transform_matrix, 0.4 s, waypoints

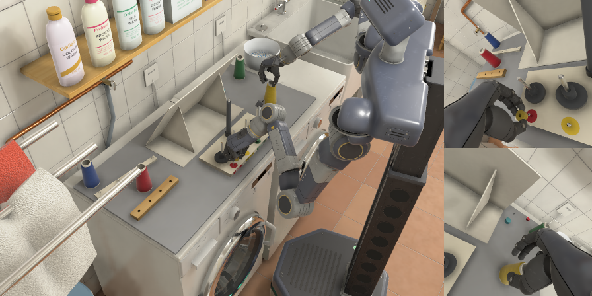R 449 -284 161, 0 1 -100, 94 -35 0, 29, tips 14 25 124, 24 69 125, 6 69 125, -10 40 66, -21 39 60. L 447 86 78, 1 0 -100, -90 -45 -1, 12, tips 15 -33 124, 23 -61 125, 6 -60 125, -10 -42 56, -22 -42 51. Base. Camera 68 1162 1229, 27 -66 -70, -93 -38 0
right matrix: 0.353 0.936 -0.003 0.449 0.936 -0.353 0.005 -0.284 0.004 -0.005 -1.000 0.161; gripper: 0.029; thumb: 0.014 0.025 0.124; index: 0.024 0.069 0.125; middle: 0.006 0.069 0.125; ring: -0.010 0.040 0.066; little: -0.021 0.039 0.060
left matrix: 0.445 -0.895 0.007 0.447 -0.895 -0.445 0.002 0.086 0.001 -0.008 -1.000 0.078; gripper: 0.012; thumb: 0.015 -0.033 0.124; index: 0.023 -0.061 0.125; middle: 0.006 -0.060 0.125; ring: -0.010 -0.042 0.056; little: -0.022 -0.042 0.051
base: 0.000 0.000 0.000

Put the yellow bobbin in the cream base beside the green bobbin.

right matrix: 0.352 0.936 -0.003 0.449 0.936 -0.352 0.005 -0.284 0.004 -0.005 -1.000 0.161; thumb: 0.015 0.025 0.124; index: 0.023 0.069 0.125
left matrix: 0.627 -0.779 0.004 0.439 -0.779 -0.627 -0.002 0.020 0.004 -0.002 -1.000 0.072; gripper: 0.000; thumb: 0.016 -0.044 0.121; index: 0.022 -0.055 0.123; middle: 0.005 -0.054 0.123; ring: -0.011 -0.042 0.056; little: -0.021 -0.041 0.052
